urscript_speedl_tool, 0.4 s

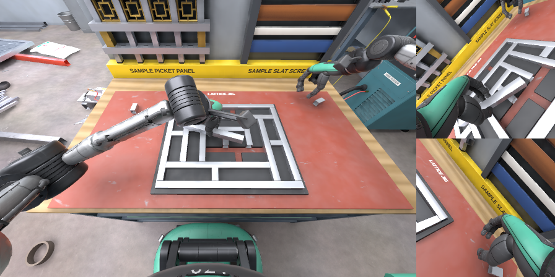R 382 351 457, 0 100 -1, -36 0 93, 29, tips 14 25 124, 24 69 125, 7 69 125, -10 40 66, -21 39 60. L 13 348 266, 0 100 0, -33 0 -95, 16, tips 14 -32 124, 23 -63 125, 6 -63 125, -10 -43 56, -22 -42 51. Base. Head 0 41. Camera 428, 0 83 56, 100 0 0

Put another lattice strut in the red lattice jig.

speedl(in_tool([-0.179, -0.055, 0.030, 0.00, -0.01, -0.19]), a=5) # right
rq_move(179) # right
set_thumb([0.000, 0.000, 0.000]) # right
set_index([0.000, 0.000, 0.000]) # right
set_middle([0.000, 0.000, 0.000]) # right
set_ring([0.000, 0.000, 0.000]) # right
set_little([0.000, 0.000, 0.000]) # right
speedl(in_tool([0.165, 0.024, 0.029, 0.00, 0.00, -0.64]), a=5) # left
rq_move(253) # left
set_thumb([0.000, 0.000, 0.000]) # left
set_index([0.000, 0.000, 0.000]) # left
set_middle([0.000, 0.000, 0.000]) # left
set_ring([0.000, 0.000, 0.000]) # left
set_little([0.000, 0.000, 0.000]) # left
set_base([0.000, 0.000, 0.000])
set_head([0.00, 0.00])
